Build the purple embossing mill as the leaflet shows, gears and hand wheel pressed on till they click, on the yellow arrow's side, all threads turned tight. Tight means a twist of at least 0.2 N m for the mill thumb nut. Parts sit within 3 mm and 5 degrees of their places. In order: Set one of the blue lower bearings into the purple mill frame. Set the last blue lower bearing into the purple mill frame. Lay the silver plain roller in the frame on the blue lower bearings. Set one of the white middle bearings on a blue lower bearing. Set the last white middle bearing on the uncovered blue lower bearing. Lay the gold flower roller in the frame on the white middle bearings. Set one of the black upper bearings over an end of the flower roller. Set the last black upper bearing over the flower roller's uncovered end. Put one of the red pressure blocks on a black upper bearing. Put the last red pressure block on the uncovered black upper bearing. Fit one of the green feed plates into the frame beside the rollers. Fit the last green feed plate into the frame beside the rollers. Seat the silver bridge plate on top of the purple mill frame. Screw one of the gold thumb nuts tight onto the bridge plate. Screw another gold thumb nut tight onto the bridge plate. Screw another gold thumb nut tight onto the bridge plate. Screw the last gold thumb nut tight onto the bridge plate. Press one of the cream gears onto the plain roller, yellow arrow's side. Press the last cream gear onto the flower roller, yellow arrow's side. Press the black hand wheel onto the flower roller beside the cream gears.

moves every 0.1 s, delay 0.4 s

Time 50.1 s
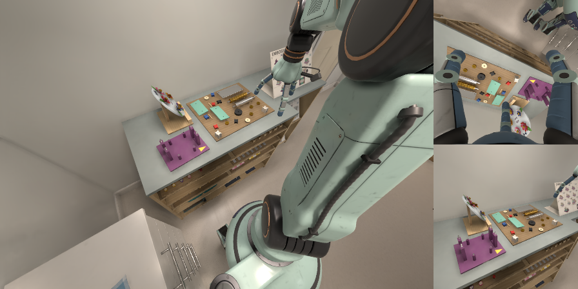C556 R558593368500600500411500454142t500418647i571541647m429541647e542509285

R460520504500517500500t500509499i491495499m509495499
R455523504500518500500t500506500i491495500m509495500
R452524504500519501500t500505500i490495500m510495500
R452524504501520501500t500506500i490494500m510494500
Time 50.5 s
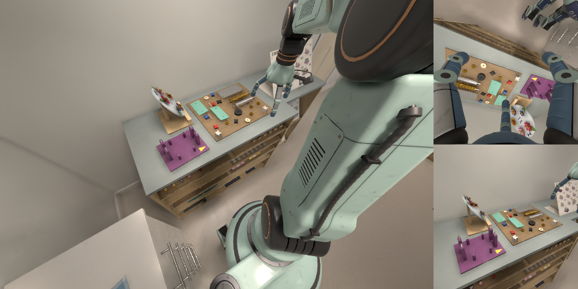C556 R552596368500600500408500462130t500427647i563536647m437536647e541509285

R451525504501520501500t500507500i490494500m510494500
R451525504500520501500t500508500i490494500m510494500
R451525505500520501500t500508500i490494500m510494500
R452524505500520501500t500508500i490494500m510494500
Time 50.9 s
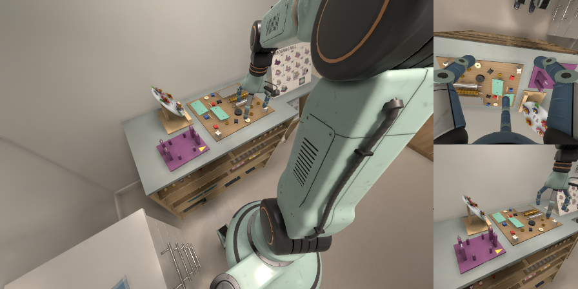C556 R532607370501600499401500489108t500435647i552530647m448530647e538510289

R452524504500520501500t500509500i490494500m510494500
R455522504501518501500t500509500i489494500m511494500
R460521503501516501500t500511500i489494500m511494500
R470515503501512501500t500512500i489494500m511494500
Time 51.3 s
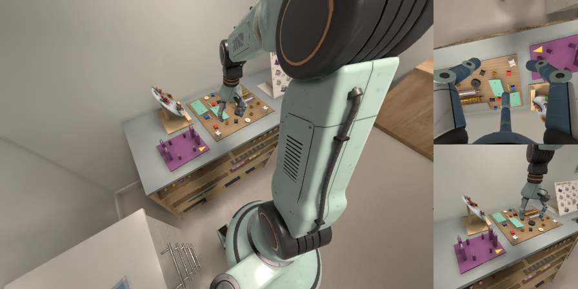C556 R510618372501600499402501520083t500445647i540523647m460523647e531514297

R480510502500508501500t500512500i495497500m505497500
R491504501500504501500t500512500i495497500m504497500
Rt500512500
R500500500t500507498i489493496m512493496
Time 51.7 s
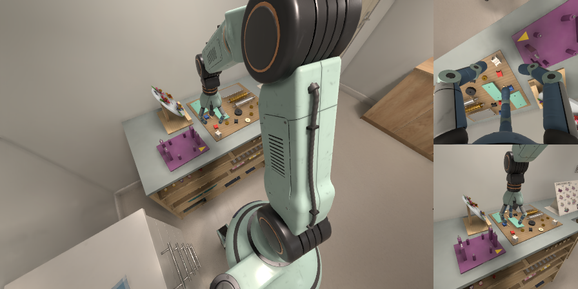C556 R492627374501600500411501545056t500457647i528516647m472516647e523519304

Rt500504500i499500500m501500500
Rt500502500
B501497500
B504493501
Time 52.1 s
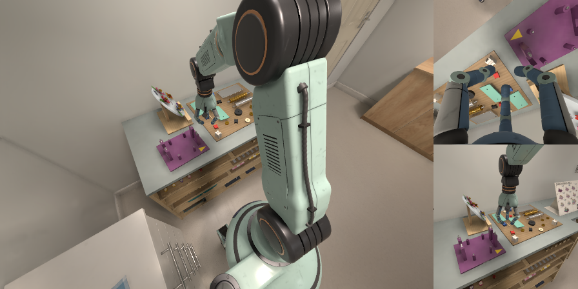C556 R488629374500600500413500549037t500472647i522513647m478513647e520521307

B507487502
R501501502i501500500 B509482502
B512478503
B514474504
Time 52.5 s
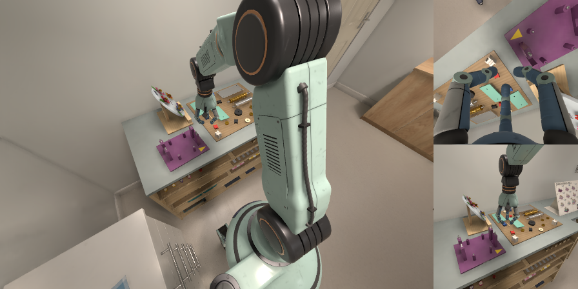C556 R488629374500600500413500549033t500475646i521512647m479512647e520521307

B515470504
B516468504
B517466504
B518465504
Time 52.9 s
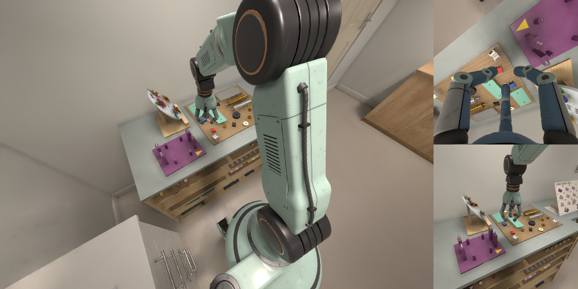C556 R488629374500600500413500549034t500475646i522513647m478513647e519521306

B519464505
B519465505
B518466505
B517467504
